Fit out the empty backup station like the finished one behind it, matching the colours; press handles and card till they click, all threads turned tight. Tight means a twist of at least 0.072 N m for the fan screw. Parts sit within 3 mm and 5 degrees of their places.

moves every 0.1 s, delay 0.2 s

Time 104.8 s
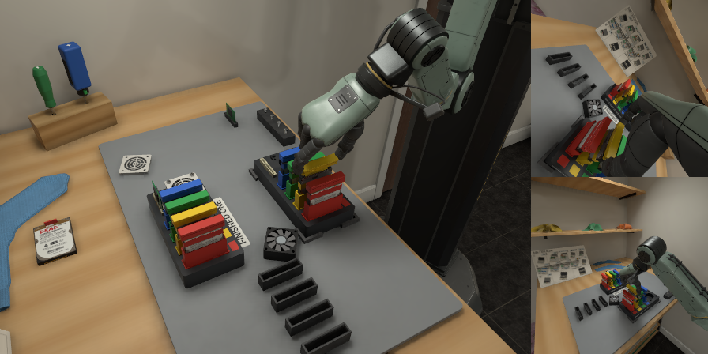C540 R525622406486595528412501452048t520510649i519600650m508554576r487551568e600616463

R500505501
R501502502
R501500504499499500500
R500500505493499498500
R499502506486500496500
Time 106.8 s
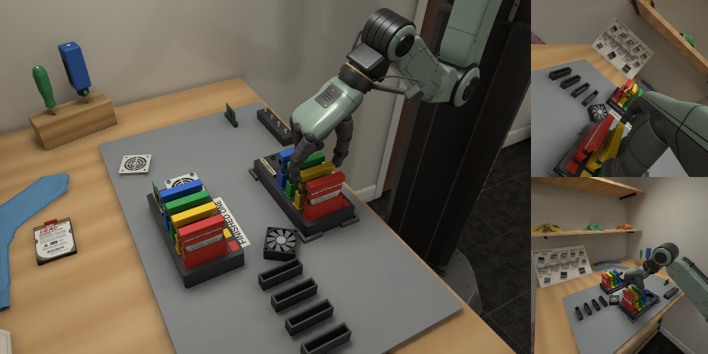C540 R524627408495600502413497451051t519508649i519603650m508554576r487551568e606617473

R500499500t500494500i500507500m500499506r500498506
R500495500m500498509r500499506
R500490500t500498500m500498509r500499506
R500488500m500500507r500499506
R500489500m500501505r500499505
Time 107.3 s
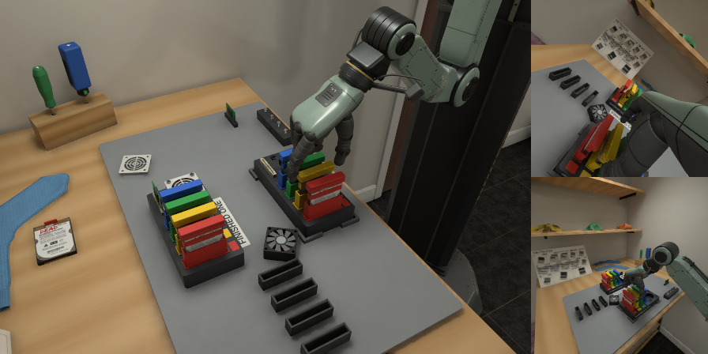C540 R524626408495600503413497451059t519503649i519610650m508552583r487550573e606617472

R500493500r500499504
hold
hold
hold
R496495495500504500500t500503500i500497500
R491491488499509499500t501502500i501498500
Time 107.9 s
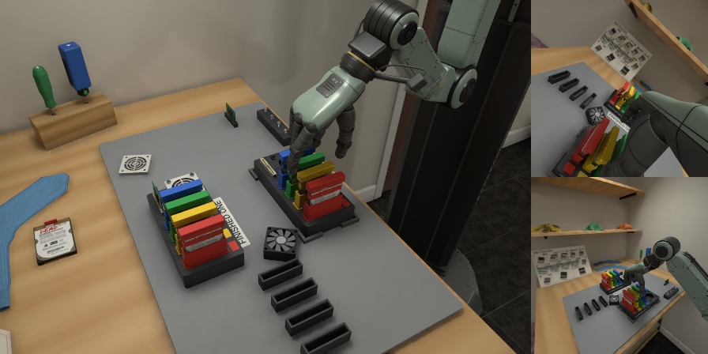C540 R524622408495600502413497451060t519502649i519610650m508553589r487549579e604617471

R482492475499519498500t501508501i501492501m500500498r500500498
R474497465499528498500t500501500i500498500m500500501r500500501
R472510461499529499500t500504500i500496500m500499500r500500501
R475524464499527499500t500509500i500491500m500500497r500500498
R480536472498522500500t500500499i500499500m499500500r500500501
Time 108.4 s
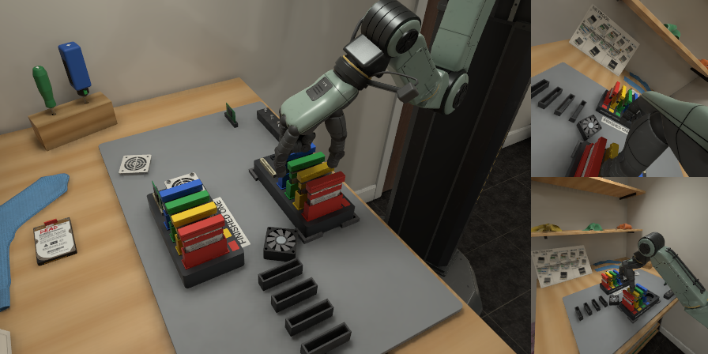C540 R515620396499600502402499482053t520507649i520604650m508553589r487549579e591613454

R486548482498516500500t500496500i500505500m500500501r500500501
R493547491499509500500
R498535496
R500520499
R500508500499500501500
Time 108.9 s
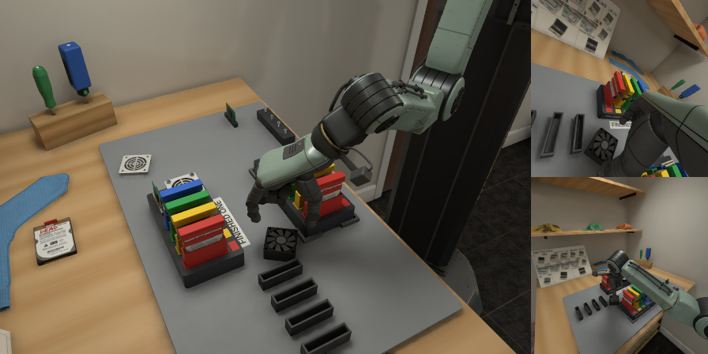C540 R508639385501600501401501513054t520506649i520606650m508552589r487549580e588611448

hold
R500500501500500500500
hold
Rt500499500i500501500
R500503500t500502500i500498500
R500507501t500503500i500497500
